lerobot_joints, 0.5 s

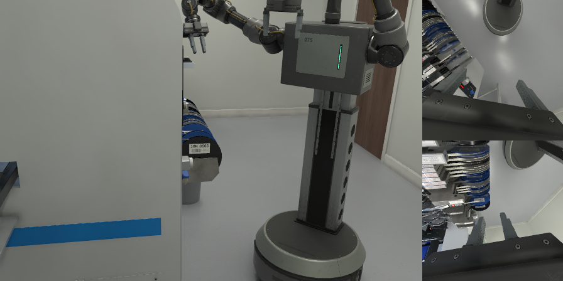R joints 35 112 -13 118 -69 46 70, 342 -474 1165, 28 47 -84, -84 54 3, 34. L joints 158 -12 -134 81 -28 73 -160, 455 -38 1276, 0 0 -100, 0 100 0, 110. Torso joints 722. Camera 1847 615 1416, -78 -53 -34, -57 82 3
{"right_j1.pos": 35.4, "right_j2.pos": 111.8, "right_j3.pos": -12.5, "right_j4.pos": 118.3, "right_j5.pos": -69.2, "right_j6.pos": 45.9, "right_j7.pos": 70.1, "right_grip.pos": 30, "left_j1.pos": 157.6, "left_j2.pos": -12.2, "left_j3.pos": -134.3, "left_j4.pos": 80.8, "left_j5.pos": -28.0, "left_j6.pos": 73.2, "left_j7.pos": -160.4, "left_grip.pos": 100, "t1.pos": 722.0}

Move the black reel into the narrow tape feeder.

{"right_j1.pos": 46.3, "right_j2.pos": 97.7, "right_j3.pos": -29.5, "right_j4.pos": 130.2, "right_j5.pos": -61.6, "right_j6.pos": 24.0, "right_j7.pos": 48.1, "right_grip.pos": 30, "left_j1.pos": 157.5, "left_j2.pos": -12.4, "left_j3.pos": -134.4, "left_j4.pos": 80.6, "left_j5.pos": -27.9, "left_j6.pos": 73.3, "left_j7.pos": -160.5, "left_grip.pos": 100, "t1.pos": 722.2}
